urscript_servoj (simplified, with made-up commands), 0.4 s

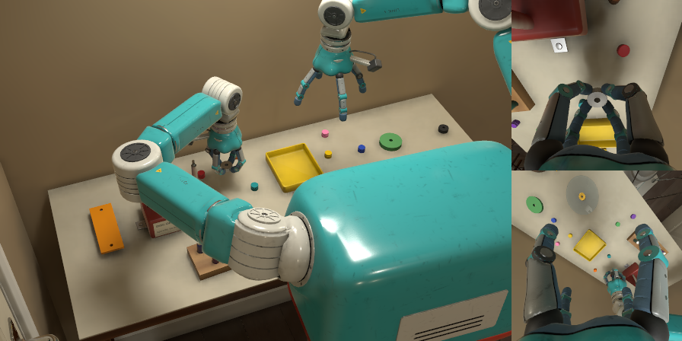R joints 143 24 -119 80 -27 71 146, 420 12 305, 0 0 -100, 0 100 0, 126, tips 0 -73 123, 72 0 123, 0 72 123, -72 0 123. L joints 71 49 -67 88 -97 87 97, 512 224 64, -1 -1 -100, 72 70 -1, 23, tips 0 18 122, 17 0 122, 0 -18 122, -19 0 122. Torso joints 412. Base. Camera -634 479 1230, 68 -19 -71, -28 -96 0
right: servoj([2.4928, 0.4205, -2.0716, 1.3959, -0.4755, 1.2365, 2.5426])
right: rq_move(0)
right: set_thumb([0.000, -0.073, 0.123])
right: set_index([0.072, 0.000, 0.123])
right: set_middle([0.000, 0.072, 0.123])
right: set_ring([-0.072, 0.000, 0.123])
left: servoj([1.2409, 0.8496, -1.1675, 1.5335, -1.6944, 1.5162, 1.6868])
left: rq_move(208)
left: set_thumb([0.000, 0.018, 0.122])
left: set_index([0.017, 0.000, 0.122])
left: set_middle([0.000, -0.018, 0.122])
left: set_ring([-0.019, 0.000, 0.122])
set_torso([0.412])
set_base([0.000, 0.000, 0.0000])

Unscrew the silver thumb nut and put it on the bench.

left: servoj([1.1832, 0.8076, -1.2098, 1.4933, -1.7569, 1.4328, 1.5225])
left: rq_move(240)
left: set_thumb([0.000, 0.011, 0.120])
left: set_index([0.008, 0.002, 0.117])
left: set_middle([0.001, -0.009, 0.118])
left: set_ring([-0.009, 0.002, 0.118])
set_base([0.000, 0.000, -0.0001])
